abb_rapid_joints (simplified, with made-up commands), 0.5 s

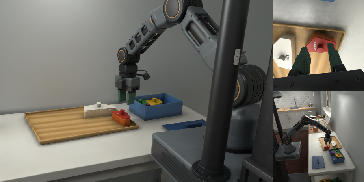R joints -13 45 87 0 48 -100, 568 114 103, 0 0 -100, -92 -38 0, 40. Torso joints 531. Base. Camera -546 606 493, 87 -42 -28, -42 -91 7
MoveAbsJ [-12.6,45.3,86.8,0.1,48.2,-99.9], v10, fine, tool0;
g_MoveTo 39.9;
Set_torso [531.2];
Set_base [0.0,0.0,0.0];

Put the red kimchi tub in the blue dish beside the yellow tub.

MoveAbsJ [-14.5,50.4,87.1,0.1,42.8,-97.5], v150, fine, tool0;
g_MoveTo 34.9;
Set_base [0.1,0.0,0.0];
